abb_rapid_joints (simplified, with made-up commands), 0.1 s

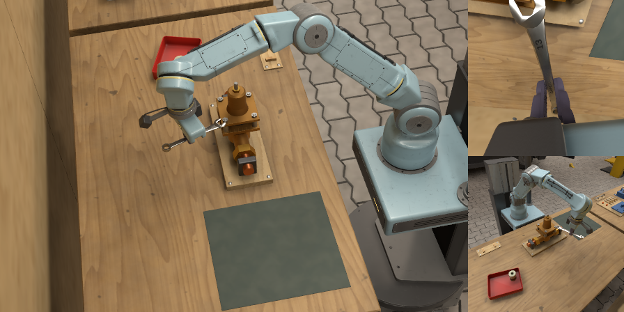R joints 12 40 27 65 -47 97 145, 657 18 153, -4 -2 -100, -32 95 0, 12. Torso joints 427. Base. Camera 692 1210 1480, -8 -64 -77, -98 18 -5
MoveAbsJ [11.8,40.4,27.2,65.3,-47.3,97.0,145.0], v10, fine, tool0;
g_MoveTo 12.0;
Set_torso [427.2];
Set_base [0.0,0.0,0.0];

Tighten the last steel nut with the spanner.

MoveAbsJ [10.9,41.3,26.8,63.3,-47.9,98.3,144.4], v80, fine, tool0;
g_MoveTo 0.0;
Set_base [0.0,0.1,0.0];
